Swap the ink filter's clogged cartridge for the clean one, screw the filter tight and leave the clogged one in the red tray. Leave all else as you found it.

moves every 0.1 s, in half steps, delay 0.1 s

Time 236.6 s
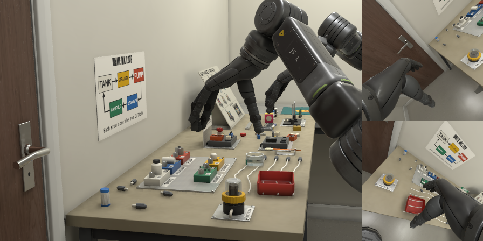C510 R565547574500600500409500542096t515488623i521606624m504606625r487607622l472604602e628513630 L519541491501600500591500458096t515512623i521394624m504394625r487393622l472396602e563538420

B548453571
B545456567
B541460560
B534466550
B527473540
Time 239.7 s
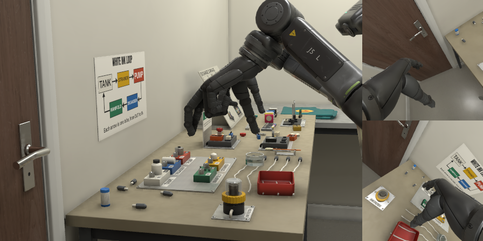C510 R535547580500600500401500512096t515488623i523605624m506606625r489546597l477554601e573513654 L517542487501600500599499488096t515512623i523394624m506394625r490460566l479461560e582538434

Rr501498481
Rl500503491
R502500504500498500500t500502501i500495501m500498500r500500496l501500496 Lt500498501i501505501m500502500
R505514524500486500500t500507501i500489501m500492500l501499497 Lt500493501i501511501m500508500
R509534550500468500500t500511501i501486501m500488500 L502498506500504500500t500489501i500514501m500512500
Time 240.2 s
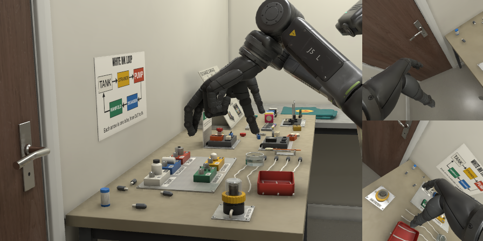C510 R535547580500600500401500511096t515489623i523602625m506605625r490540567l479540561e573513654 L517542487501600501599499488096t515511623i524398625m506395625r490460566l479461560e582538434

R514552576500452500500t500513501i501488500m500488500 L505508524500530500500t500487501i500511500m500512500
R516558588498444500500t500512500i500489500m500488500 L509518544500562500500t500490500i500504500m500510500
R516562592498440500500t500512500i500489500m500488500 L513528554500588500500t500495500i500503500m500505500
R514562590500440502500t500512500i500489500m500488500 L515532560502600500500t500498500m500501500
R512556578500448502500t500512500i500495500m500488500 L515534566502606498500t500492500i500505500m500504500r500500498l500500499
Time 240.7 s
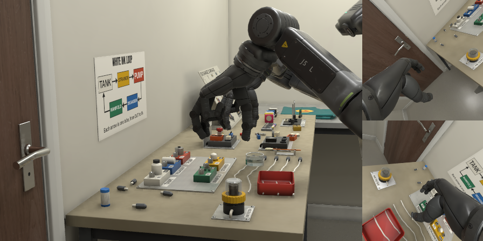C510 R537560598500600500404500472064t515506624i524584626m506587625r490540566l479539560e584531678 L518545494501600500588499453071t515496624i524410626m506410625r490460566l479461560e581541434

R511544562500458500500t500504500i500495500m500495500 L513534568502606498500t500498500i500500499m500501500r500500499l501500500e453508527
R507524536500476500500t500502500m500496500 L513532566502606498500i500499500r500500501e443506537
R504508516500490500500t500499500i500499500m500499500e518504510 L515534566502606498500t500503500r500500501l500500501e435506549
Rt500506499i500497499m500496499r500500499l500500499 L515534566500606498500
Rt500501500i500499500m500499500l500500499 L515534564500606498500
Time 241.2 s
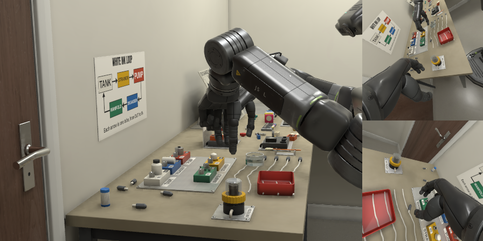C510 R539570611500600500417500444046t515515625i524576626m506576625r490540566l479539560e598543690 L521554511503600500514499401067t515494624i524412625m506412625r490460566l479461560e569544442

Rt500502500i500499500m500499500 L515534566500606498500
Ri500501500m500501500l500500501 L515534568500608498500e422510596
Rr500500501 L515534568498606500500e432496601
L515534566498606500500e444470603
L515532566498606500500e458450603
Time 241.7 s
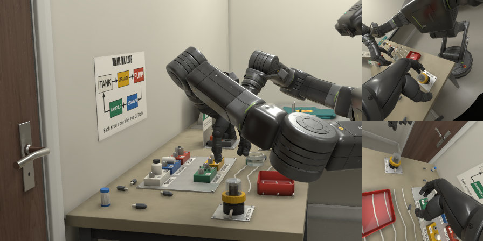C510 R539570611500600500417500444042t515518624i524575625m506575625r490540566l478539560e598543690 L525565529503600496422500438068t515494625i524412626m506411625r490460566l478461560e549546464

Rl501500500 L517532564498604500500e472422605
L517534566498606500500e486408612
L515532564498606500500e497406618
L515530558500596500500e506428608
L511526548500582500500e508452592
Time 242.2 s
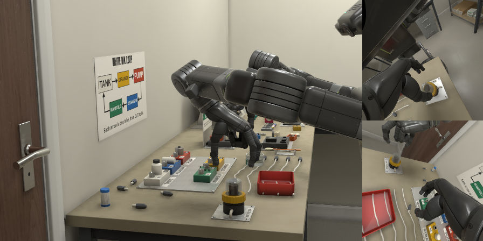C510 R539570611500600500417500444042t515518624i524575625m506575625r490540566l479539560e598542690 L528573546498600493403500526068t515494625i524412626m506411625r490460566l478461560e543527491

L507514526500550500500e505478554
L504506510500522500500e502496522
Le500498508
L502500498
R502498498
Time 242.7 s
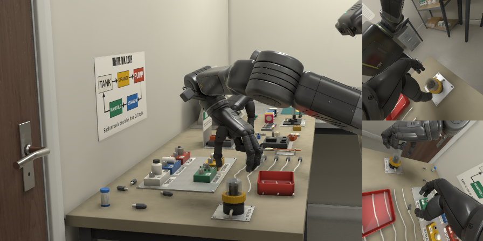C510 R539569611500600500417500444042t515518624i524575625m506575625r490540566l479539560e598542690 L529576552496600494416500554068t515494625i524412626m506411625r490460566l478461560e544521504

hold
hold
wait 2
R502496496 L502496496
R504494496 L504496494
hold
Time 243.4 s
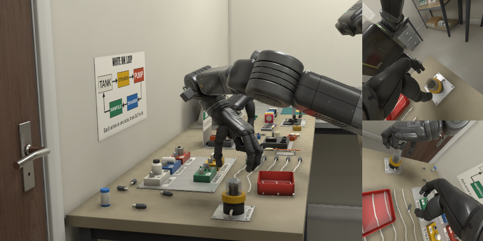C510 R539570611500600499417500444042t515518624i524575625m506575625r490540566l479539560e598542690 L529576552496600494415500553068t515494625i524412626m506411625r490460566l478461560e545520504

hold
L500498498500502500500
hold
L500510500
L500538500
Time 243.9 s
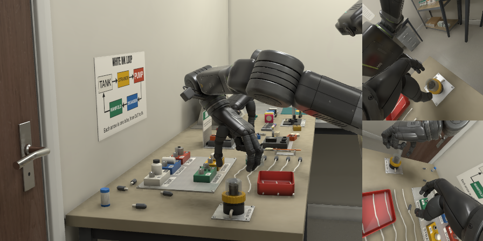C510 R540569611500600499417500444042t515518624i524575625m506575625r490540566l479539560e598542690 L529576551496600494416500554068t515494625i524412626m506411625r490460566l478461560e545520503

L498560500
L498566498e488532504
L500560498e492522506
L502552498
L502540498
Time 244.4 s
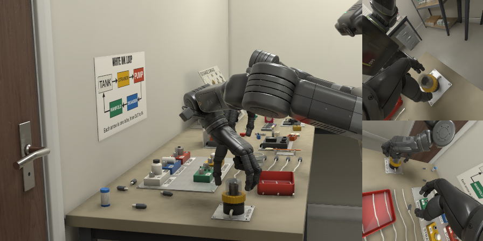C510 R539569611500600499417500444042t515518624i524575625m506575625r490540566l479539560e598542690 L528588552496600494416500554068t515494625i524412626m506411625r490460566l478461560e542527504

L502520498
hold
hold
Lt500498500i500502500m500502500
Lt500495500i500504500m500505500
Li500504500
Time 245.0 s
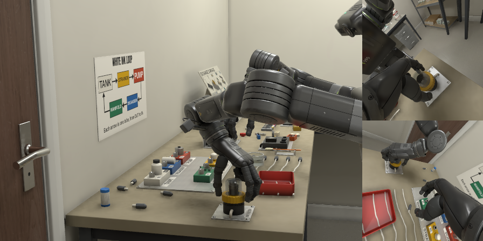C510 R540569611500600499417500444042t515518624i524575625m506575625r490540566l479539560e598542690 L528595552496600494416500554066t515494625i524413626m506412625r490460566l478461560e541530504

Lt500496500i500504500m500505500
Lt500496500i500505500m500505500
Lt500496500m500505500
Lt500496500i500505500m500505500
Lt499500500i500501500m500501500
Lt500488499i499506500m500506499r500500499l500500498
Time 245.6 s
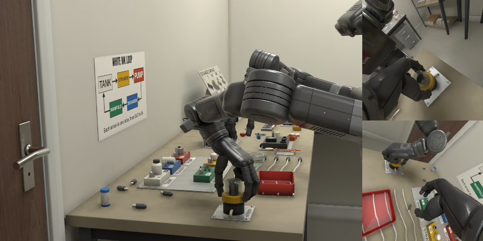C510 R540569611500600499417500444042t515518624i524575625m506575625r490540566l479539560e598542690 L528595552496600494416500554054t515488625i524419626m506420626r490460566l478461560e541530504

Lt502473495i499513498m500512497r500500497l501500497
L500498498500498500500t503462490i498519497m500518495
L502498498500490500500t503464490r500500497l501499497
L502498498500478500500t504462489i498521496m500520494r500500497
L502498498502458500500r500500497l500500498
L502498498502438500500r500500497l500500498e501502470
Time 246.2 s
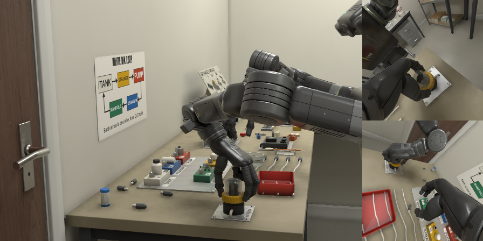C510 R540569611500600499417500444042t515518624i524575625m506575625r490540566l479539560e598542690 L528595552497600493411500545049t515485624i524420626m506421625r490460562l479460556e541530504

L500498496500416500500
L500498496500398500500r500499497l500499498
L502498496500390500500
L502498496502388500500e518520398
L502498496502388500500r499499498l500499498
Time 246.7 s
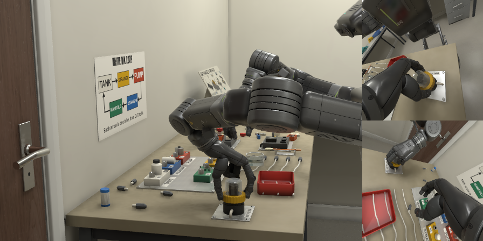C510 R540569611500600499417500444042t515518624i524575625m506575625r490540566l479539560e598542690 L528595552502600493406500465049t514486624i524421626m506422625r490459558l479459553e542532490

L502498496502386500500
R502498498 L504498496500386500500
Re498498498 L504498496500386502500t506462489r500498499e554464421
L504498498500390502500
L504498498502394502500e555420469
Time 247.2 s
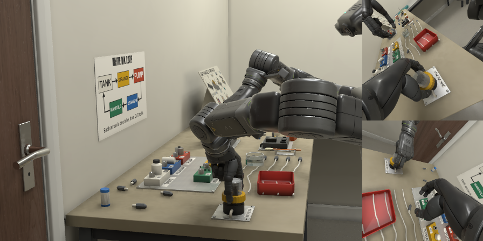C510 R539569610500600500417500444042t515518624i524575625m506575625r490540566l479539560e598542690 L528595551507600498479499402049t514486624i524421626m506422625r490458556l478459551e552530466

L506498498502416500500
L506496500502442500500
L506498500500460500500
L506498500500464502500
L506498500498464502500t507461489i498519496
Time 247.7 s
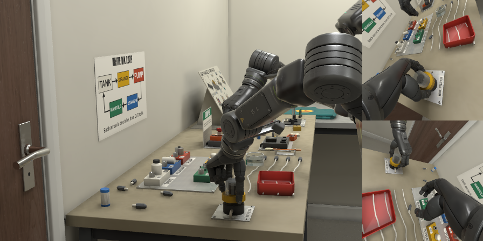C510 R539569610500600500417500444042t515518624i524575625m506575625r490540566l479539560e598542690 L528595551507600503537500407049t514486624i524421625m506422625r490457556l478459551e562513464

L506498500498466500500e521440546
L506498500498466500500e513466528
L506498500500466500500e510480516
L508498500500464502500e506488512
L508498500500464502500e496506500
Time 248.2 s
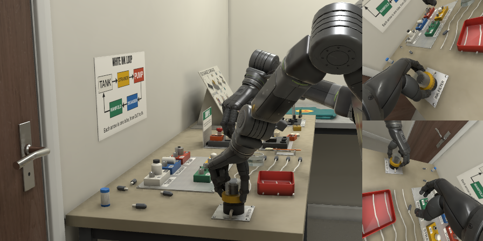C510 R539569610500600500417500444042t515518624i524575625m506575625r490540566l479539560e598542690 L528595551506600505564500423049t514486624i524421625m506422625r490457556l478459551e566501472

L506498502500464502500e486522486
L506498502500464500500t508462489m499519494e482528484
L506498502500456500500e476536487
L506498502500430500500e460550501
L506496502500406502500e453532539
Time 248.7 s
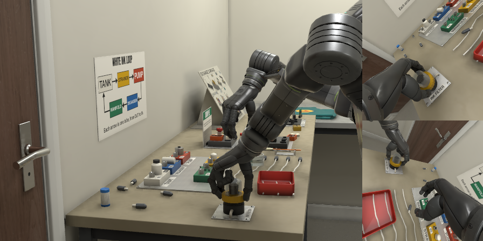C510 R540569610500600500417500444042t515518624i524575625m506575625r490540566l479539560e598542690 L528595551504600506588499452049t516486624i523421625m505422625r490457556l478459551e564505470

L506496504500392502500
L506496506498388502500e465480615
L504496506498386500500
L504496506498386500500e479488620
L502496506500386502500t504462489i499520496m501518495e474514597
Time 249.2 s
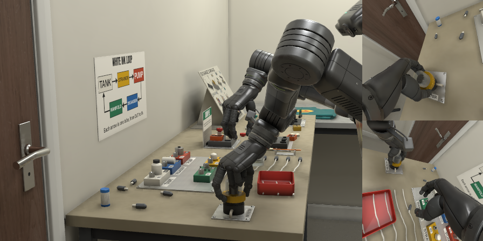C510 R540569610500600500417500444042t515518624i524575625m506575625r490540566l479539560e598543690 L528595551498600507589499545049t517486624i523421625m505422625r490457556l478459551e554507488

L502496504498388502500
L502496504500388500500
L500496504500396500500e489518560
L500496504500434500500
L500496502
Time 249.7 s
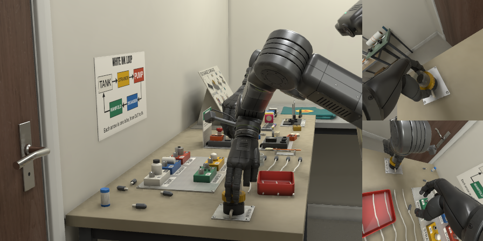C510 R540569611500600500417500444042t515518624i524575625m506575625r490540566l479539560e598542690 L529595551493600502523500597049t515486624i524421625m506422625r490457556l478459551e549511508

hold
hold
L502498498500500500500
hold
hold
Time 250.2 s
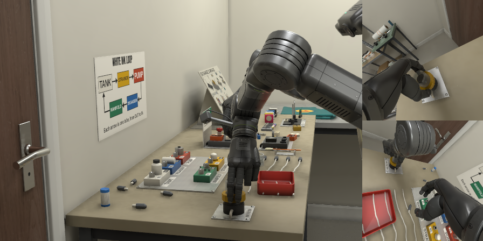C510 R540569611500600499417500444042t515518624i524575625m506575625r490540566l479539560e598542690 L529595551493600501512500599049t516486624i524420625m506422625r490457556l478459551e549512509

hold
L502498498
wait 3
L500496500500494500500t503466492i498519497m499517495e504494510
L498496502500490502500t501484498i499509499m500508498e508490518
L498496502500496502500t500501500i500499500m501500500
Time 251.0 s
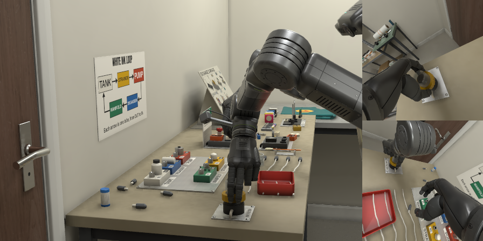C510 R540569611500600500417500444042t515518624i524575625m506575625r490540566l479539560e598542690 L529595551494600501510500600050t516486624i524420625m506422625r490457556l478459551e549511510

L500496500500512500500m501499500
L500496500500536500500t501502500i500499500m500499500
L500498498500560500500t501502500i500499500m500499500
L500498498500588500500t501504500i500497500m500497500
L500498498502604500500t500505500i500494500m500495500r500502504l500500503e500504424
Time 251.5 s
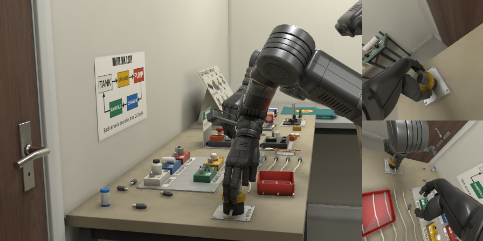C510 R540569611500600499417500444042t515518624i524575625m506575625r490540566l479539560e598543690 L528595551494600502537500593056t517489625i524417626m506418626r490457556l478459551e551509508

L500498498502614500500t499503500i500496500m500495500r500501504l500501503
L500498496500616500500t499501500i499500500m500498500r500502507l501502506
L502498496500616502500t499499500i500503500m500501500l500501503e522506390
L502498496500614502500r500500504l500500503
L502496498500612500500t499499500m500502500r500500502l500500502
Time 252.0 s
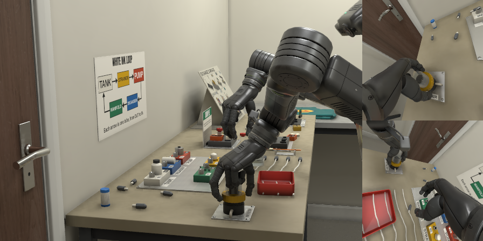C510 R540569610500600499417500444042t515518624i524575625m506575625r490540566l479539560e598542690 L528595552499600507598500518062t516492625i524415626m506414626r490459563l478460556e553510485

L500498498500610500500r500500502e532538395
L498498498502596500500
L498498498502582500500r500500501l501500501e525518447
R502498500 L500500498500574500500
L500498500500568500500
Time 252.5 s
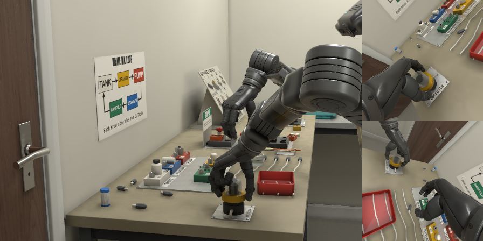C510 R540569610500600500417500444042t515518624i524575625m506575625r490540566l479539560e598543690 L529595551505600505577500437061t515491625i524416626m506416626r490459565l479460559e560517462

L500498500500566500500l500501501e495546474
L498498500500564500500e483578472
L500500498500568500500e475594475
L500498498500576500500e472596491
L502498498500586500500
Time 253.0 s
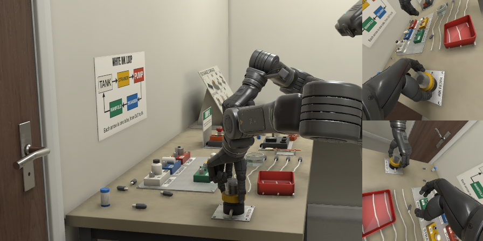C510 R539569610500600500417500444042t515518624i524575625m506575625r490540566l479539560e598543690 L528594552507600502536499407061t515491625i524416626m506416626r490459566l479461560e559530456

L502496500502594500500
L504500502502606500500e453536561
L502500502500614500500
L502498502500616502500
L504498502500616502500e454512601
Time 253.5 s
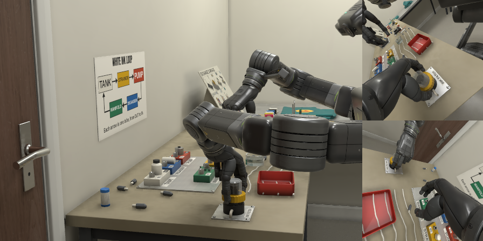C510 R539569610500600500417500444042t515518624i524575625m506575625r490540566l479539560e598542690 L528595551506600496444500417061t515491625i524416626m506416626r490459566l479461560e548544466

L504498500500616500500
L504498500498616500500e470496603
L502498500498618502500e478484600
L502496500498618504500e490448592
L502498498498616502500e504418584
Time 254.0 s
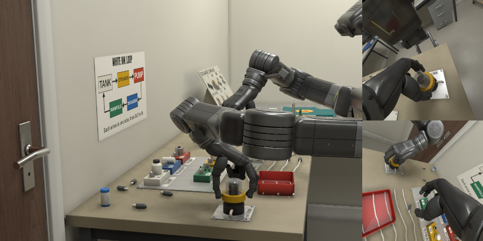C510 R540569611500600500417500444042t515518624i524575625m506575625r490540566l479539560e598543690 L528595552500600494400501505061t515491625i524416626m506416626r490459566l479461560e539545491

L502496496498592502500e511422564
L502498496500548500500
L500500496500514500500
hold
L500498498
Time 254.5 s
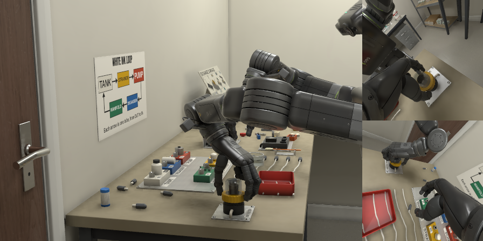C510 R540569611500600500417500444042t515518624i524575625m506575625r490540566l479539560e598542690 L528595552497600494416500554061t515491625i524416626m506416626r490459566l479461560e540533503

hold
hold
hold
L502496498
hold
hold
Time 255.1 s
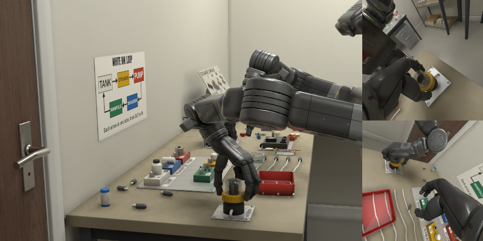C510 R540569611500600499417500444042t515518624i524575625m506575625r490540566l479539560e598542690 L528594552497600494416500554061t515491625i524416626m506416626r490459566l479461560e540533503

hold
L502498498500494500500t500496500i500505500m500505500
L502498498500488500500
L502500498500484500500t500496500i500505500m500505500
L502500498500484500500t500501500i500501500m500506500
L502498500502484500500t501494500i499503500m500504499e500498496
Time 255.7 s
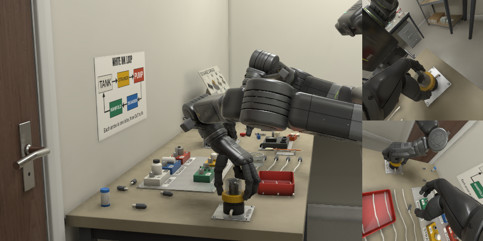C510 R540569611500600499417500444042t515518624i524575625m506575625r490540566l479539560e598542690 L529594552497600493412501548054t515489625i524420626m506420626r490459566l479461560e540533502

L500498500502476502500t502479497i499510499m500509497r500500498l501499498
L500498498500442502500t503465492i498516497m500515495r500500497e503500470
L500498498500406500500t503463490i498519496m500518494l501500497
L500498496502386500500t504462490i498521496m499520495r500500497l500500497e510500424
L502498496502384500500r500500497
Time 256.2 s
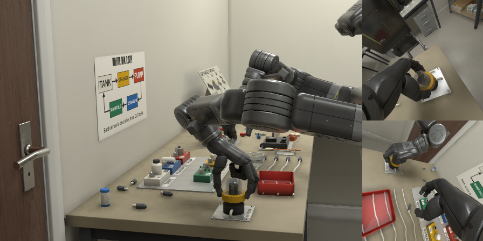C510 R539569611500600499417500444042t515518624i524575625m506575625r490540566l479539560e598542690 L528594552499600493400500508050t514486624i524421625m506422625r490459563l479461558e541534496

L502498496500382500500t504462489r500500497l500500498
L502498494500382500500t505461489i498519496m500518494r500500497l501499498
L504498494502380500500
L504498494502382500500r500499497l500499498e550478409
L506500496502384500500
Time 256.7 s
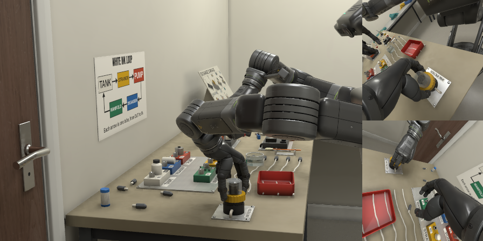C510 R539569611500600499417500444042t515518624i524575625m506575625r490540566l479539560e598543690 L528594552505600495442499419049t513487624i524422625m505423625r490459559l479460554e548532472

L506500496500388500500e557434451
L508500498502398500500t508461489r499499499l500499498
L508500500500408500500e549384525
L508500500500418500500e551364567
L508500498500436500500e540392569
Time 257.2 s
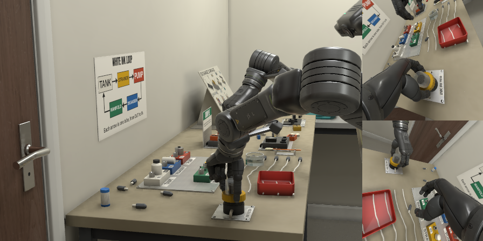C510 R540569610500600500417500444042t515518624i524575625m506575625r490540566l479539560e598543690 L528594551507600502524500403049t512487624i524422625m505423625r490458557l478459551e561515463

L510500498500454500500e523444543
L510500500500462500500e510476522
L508500500500464500500e502490512
L508500500500464500500e494508498
L508500502500464500500e484524486
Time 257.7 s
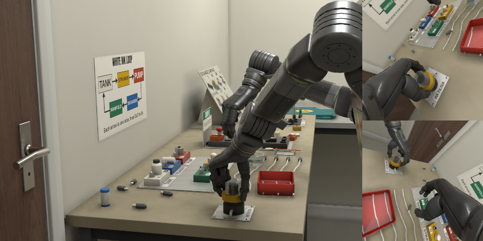C510 R539569610500600500417500444042t515518624i524575625m506575625r490540566l479539560e598543690 L528594551505600505567500425049t512486624i524422625m505422625r490458556l478458551e567500473

L508500502500446500500e470544483
L508500502500420502500e460540507
L508500502500400502500t509462489i498521496r500499499e451532541
L508500504500392500500
L506500504500384500500
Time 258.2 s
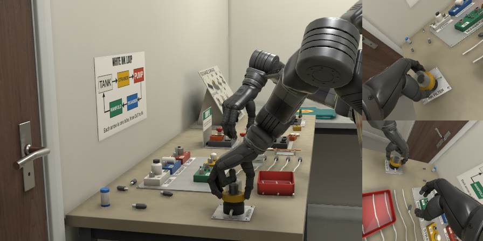C510 R540569610500600500417500444042t515518624i524575625m506575625r490540566l479539560e598542690 L528594551502600507597500477049t513486624i524421625m505422625r490458556l478458551e560507473

L506500506498384500500e473480625
L504500506498382500500
L504500506498382500500e470520597
L502500504500382500500
L502500504500382500500
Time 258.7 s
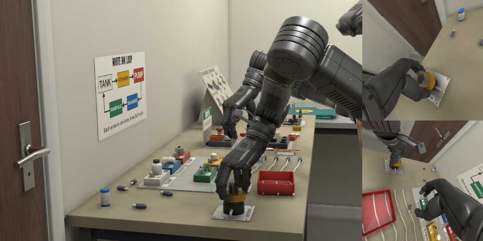C510 R540569611500600500417500444042t515518624i524575625m506575625r490540566l479539560e598542690 L529594551495600505570500571049t515486624i524421625m505422625r490457556l478458551e553507499

L502500504498404500500
L500500502498448500500
L500500500500482500500
L498500500
hold
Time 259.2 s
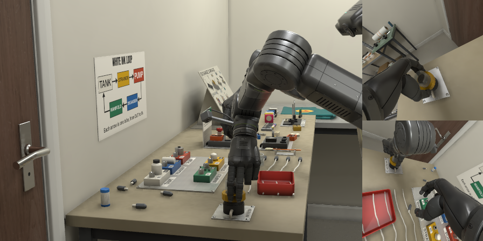C510 R540569611500600500417500444042t515518624i524575625m506575625r490540566l479539560e598542690 L529594551493600501513500599049t516486624i524421625m505422625r490457556l478458551e549512509

L502498498500500500500
hold
Lt504462489m501518495
hold
L502498498
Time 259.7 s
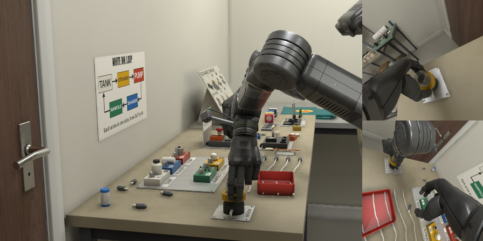C510 R539569611500600499417500444042t515518624i524575625m506575625r490540566l479539560e598542690 L529594551494600501512500599049t517486624i524421625m505423625r490457556l478458551e549512509

L502498498500500500500
hold
Lt502462489
hold
L500500498500498500500t501480497i498511499m501509498
L498500500500492500500t501500500i500500501m500501500e506492516
L496500500t500501500i500499500m500499500e510486518
L498500500500504502500t501501500i500499500m500499500
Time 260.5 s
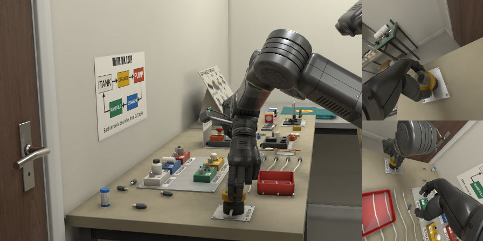C510 R540569611500600500417500444042t515518624i524575625m506575625r490540566l479539560e598542690 L529594551494600500509500600052t516488625i524420626m506421625r490457556l478458551e549511509

L500500500500524502500t501501500i500498500m500499500
L500500498500548500500t501502500i500498500m500498500
L500498498500574500500t500506500i500494500m500494500r500501504l500501503
L502498496500598500500t499504500m501494500e497506434
L502498496500610500500t499501500i500498500m501497500r500502507l501502506
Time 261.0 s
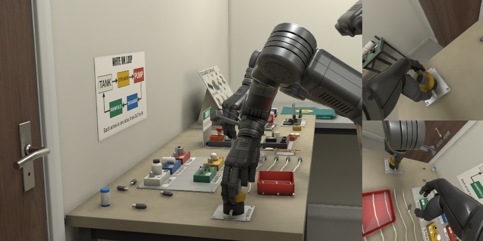C510 R539569611500600499417500444042t515518624i524575625m506575625r490540566l479539560e598542690 L528594551494600503546500589062t516492625i524414626m506416625r490458558l478459552e551508507

L500498496500614500500i500502500m501501500l500501503
L500498498502614500500t499498500m500502500r500500503e518506394
L502498498500616500500r500500502l500500502
L502498498500616500500r500500502e529528381
L500498498500612500500e532534387
